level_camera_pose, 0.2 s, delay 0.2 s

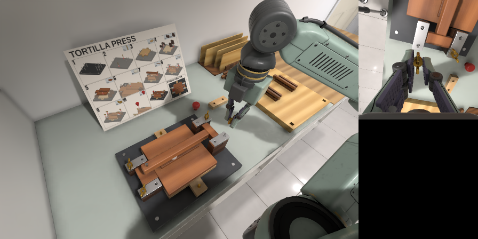R 163 371 314, 1 100 0, -74 0 68, 14. Base. Camera 1444, 2 78 63, 100 -3 0
R541593328501600500426500568014 B500500500

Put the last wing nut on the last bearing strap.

R539595327500600499425500566000
